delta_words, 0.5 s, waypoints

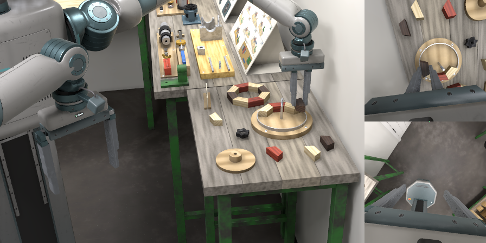R -245 680 957, 0 100 0, -81 0 -59, 128. L 317 881 1576, 0 100 0, -100 0 -5, 25. Base. Camera 1760, -3 51 86, 100 6 0

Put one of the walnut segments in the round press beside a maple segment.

R right 0 tipaway 0 L right 1 down 19 away 1 cw 1 close 10 B500500500
